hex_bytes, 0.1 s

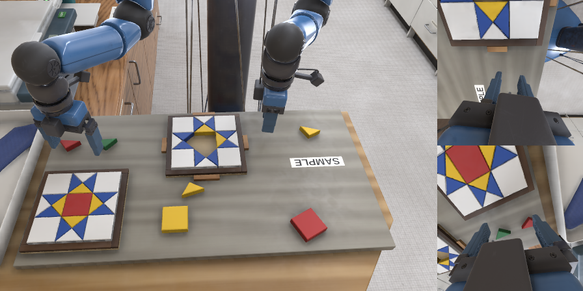R -311 591 481, 0 100 0, -98 0 18, 94. L 135 599 569, -1 100 0, 13 0 99, 37. Base. Camera 669, 2 77 63, 100 -2 0

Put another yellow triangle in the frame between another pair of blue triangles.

8008008008008008000006C382B80C80080285A9C7800800800
